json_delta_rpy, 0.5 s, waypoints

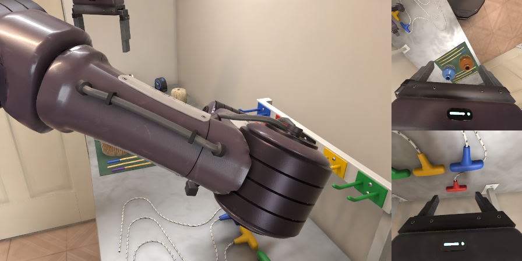R 441 -469 67, 36 -50 -79, 81 59 0, 90. L 509 -63 388, 0 0 -100, 0 100 0, 110. Camera -171 -516 547, 85 27 -45, 30 -95 0

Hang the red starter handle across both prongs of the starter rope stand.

{"right": {"position": {"x": 26.6, "y": -37.1, "z": -48.9}, "rotation": {"roll": 0.6, "pitch": -0.2, "yaw": 0.5}}, "left": {"position": {"x": -0.2, "y": -0.4, "z": 0.0}}}
